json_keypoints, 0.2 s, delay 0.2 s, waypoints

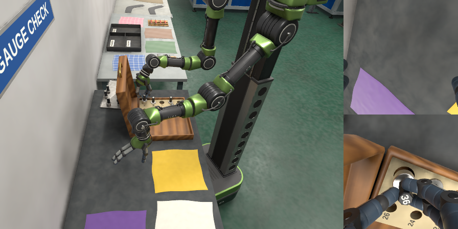R 474 -258 84, -1 6 -100, -99 -13 0, 4, tips 0 -9 144, 12 10 146, -12 15 145. L 727 221 135, 48 0 -88, -88 0 -48, 126, tips 0 75 145, 12 -74 147, -12 -74 147. Base. Camera 919 875 1015, -38 -65 -66, -89 45 7
{"right": {"points": [474.8, -265.8, 203.5, 485.8, -256.8, 83.7, 461.6, -259.9, 83.7], "thumb": [0.0, -9.1, 144.3], "index": [11.5, 9.6, 145.6], "middle": [-11.5, 15.1, 145.5]}, "left": {"points": [669.9, 220.6, 240.4, 663.0, 220.6, 100.0, 791.4, 220.6, 169.8], "thumb": [0.0, 75.2, 145.4], "index": [11.5, -74.1, 146.5], "middle": [-11.5, -74.1, 146.5]}, "base": [0.0, 0.0, 0.000]}

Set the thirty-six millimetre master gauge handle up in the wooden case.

{"right": {"points": [474.1, -266.8, 197.9, 482.9, -258.0, 78.1, 463.1, -260.6, 78.2], "thumb": [0.0, 2.1, 139.2], "index": [11.5, 2.8, 142.2], "middle": [-11.5, 0.6, 138.9]}, "left": {"points": [670.0, 220.0, 240.5, 663.2, 220.1, 100.2, 791.5, 220.1, 170.0]}, "base": [0.1, 0.0, 0.000]}
